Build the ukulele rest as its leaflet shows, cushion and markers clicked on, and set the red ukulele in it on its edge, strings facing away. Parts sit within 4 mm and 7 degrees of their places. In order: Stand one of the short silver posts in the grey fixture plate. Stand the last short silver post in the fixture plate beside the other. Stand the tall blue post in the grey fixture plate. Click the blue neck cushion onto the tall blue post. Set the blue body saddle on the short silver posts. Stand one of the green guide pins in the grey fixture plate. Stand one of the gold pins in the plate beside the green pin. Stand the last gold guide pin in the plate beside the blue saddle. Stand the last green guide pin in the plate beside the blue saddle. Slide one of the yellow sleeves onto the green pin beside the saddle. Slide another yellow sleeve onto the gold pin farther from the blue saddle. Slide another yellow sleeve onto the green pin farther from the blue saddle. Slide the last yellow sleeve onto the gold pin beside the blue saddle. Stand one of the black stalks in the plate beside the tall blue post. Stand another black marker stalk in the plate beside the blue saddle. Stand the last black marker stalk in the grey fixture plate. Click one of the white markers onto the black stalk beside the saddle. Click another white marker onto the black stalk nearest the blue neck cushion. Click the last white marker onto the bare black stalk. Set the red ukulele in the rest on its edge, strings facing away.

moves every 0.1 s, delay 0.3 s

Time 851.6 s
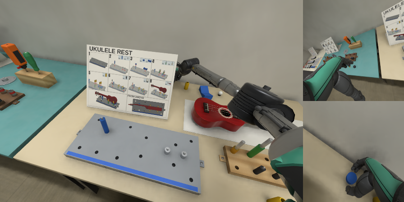C543 R539613419474597501506500600048t515515624i523578626m507578625r490540566l479539559e575557313 L370538288500600500533500406096t515512623i521394624m504394625r487393622l472396602e379531191 E480536

Rt500504500i500495500m500495500
R500500500t500504500i500495500m500495500
Rt500504500i500494500m500495500
Rt499500500i500497500m500498500
Rt500505499i500498499
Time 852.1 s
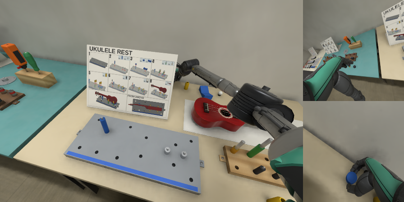C543 R539613419474597502506500600035t515521624i523571626m507571625r490540566l479539559e575557313 L370538288500600500533500406096t515512623i521394624m504394625r487393622l472396602e379531191 E480536

Rt501511498i499496499m499497499r500500497l500500498
Rt501516496i499494498m499495498
Rt501515497r500500497l501500497
Rt501515497i499491498m500493498r500500497l501501497
Rt501514497r500500497
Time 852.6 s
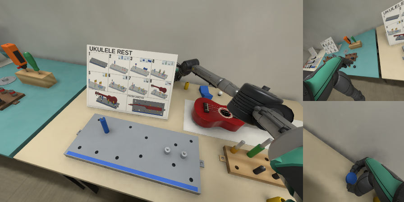C543 R539613419474597502506500600032t515522624i524569626m506570625r490540565l479539558e575557313 L370538288500600500533500406096t515512623i521394624m504394625r487393622l472396602e379531191 E480536

R500498500r500500497l500500498
R500489500r500500497l500500498
R500476500
R500462500i499492498r500501497l500501498
R500453500
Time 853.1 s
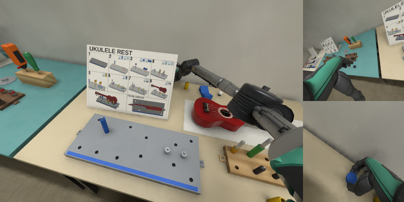C543 R539612419474597501506500600031t515523624i524568625m506569625r490540560l479539554e575557313 L370538288500600500533500406096t515512623i521394624m504394625r487393622l472396602e379531191 E480536

R499448499
R497447497r500501499l500501499
R494448493
R490450489
R486452485r499501499l500501499e503488500
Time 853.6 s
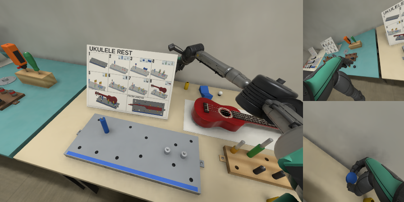C543 R538590418474597502506500600031t515523624i524568625m506569625r490541557l479540552e580548313 L370538288500600500533500406096t515512623i521394624m504394625r487393622l472396602e379531191 E480536

R483454481
R479458477
R477460475
R476460475
R477460475
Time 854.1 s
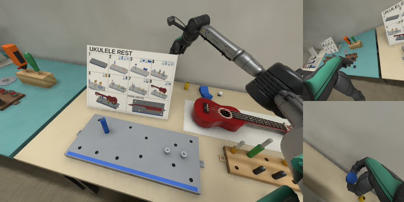C543 R531564411474597502506500600031t515523624i524568625m506569625r490542556l478542551e583541313 L369538288500600500533500406096t515512623i521394624m504394625r487393622l472396602e379531191 E480536

R477462475
R478465476
R483472481
R489480487
R494490494
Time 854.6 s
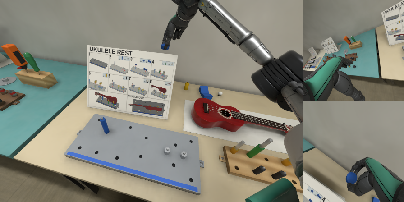C543 R519543397474596502506500600031t515523624i524568625m506569625r490542556l478542551e581534314 L369538288500600500533500406096t515512623i521394624m504394625r487393622l472396602e379531191 E480536

R498497498
hold
R500499500500500499500
hold
hold
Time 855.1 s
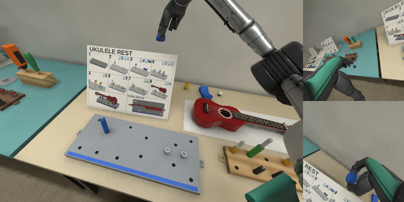C543 R514536392474596502506500600031t515523624i524568625m506569625r490542556l478542551e579532315 L369538288500600500533500406096t515512623i521394624m504394625r487393622l472396602e379531191 E480536

B500500499
B501500489
B502501472
B502501456
B502501448
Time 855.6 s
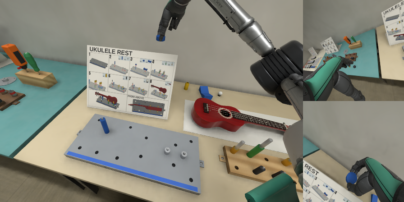C543 R514536392475597502506500600031t515523624i524568625m506569625r490542556l478542551e580532314 L369538288500600500533500406096t515512623i521394624m504394625r487393622l472396602e378531192 E480536

B502501450
B502501460
B501500478
hold
hold
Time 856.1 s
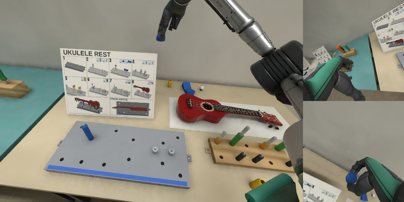C543 R514536392475597501506500600031t515523624i524568625m506569625r490542556l478542551e579532315 L369538288500600500533500406096t515512623i521394624m504394625r487393622l472396602e378531191 E480536

hold
hold
hold
R493503491
R484505481
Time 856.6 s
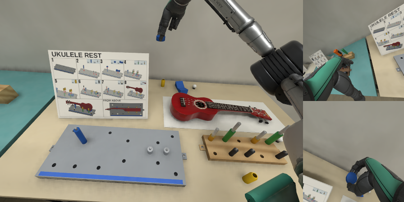C543 R514536392475597502506500600031t515523624i524568625m506569625r490542556l478542551e579532315 L369538288500600500533500406096t515512623i521394624m504394625r487393622l472396602e379531191 E480536

R475508472
R469510466
R466512462
R465512461
R465513461
